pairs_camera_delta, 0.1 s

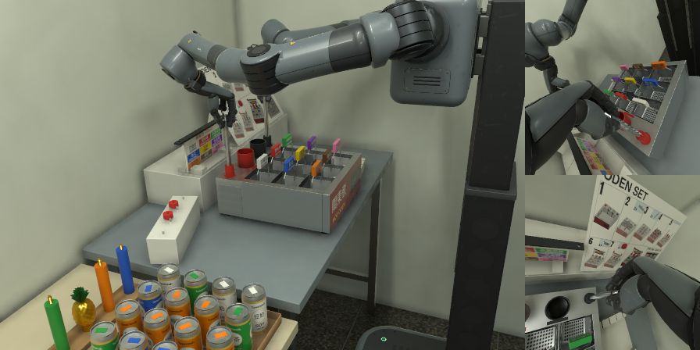R 11 -254 1675, 15 97 20, -40 -13 91, 0, tips 14 39 123, 25 61 124, 6 47 121, -14 42 56. L -109 -150 1453, 11 88 46, -84 33 -44, 2, tips 16 -38 123, 25 -59 125, 6 -55 124, -14 -43 57. Base. Camera 741, -5 -91 -40

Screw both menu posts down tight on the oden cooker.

R: position x=-1 y=+0 z=+0 rotation rx=+1.8 ry=+23.9 rz=+10.0 thumb thumb_x=+0 thumb_y=-1 thumb_z=+0 index index_x=+0 index_y=+1 index_z=+0 middle middle_x=+0 middle_y=+2 middle_z=+1 ring ring_x=+0 ring_y=+0 ring_z=+1 | L: position x=-1 y=+0 z=+0 rotation rx=+0.5 ry=+17.6 rz=+8.3 grip=-2 thumb thumb_x=+0 thumb_y=+1 thumb_z=+0 index index_x=+0 index_y=-1 index_z=+0 middle middle_x=+0 middle_y=-1 middle_z=+0 ring ring_x=+0 ring_y=+0 ring_z=+0 | base forward=+0 left=+0 turn_left=+0.0
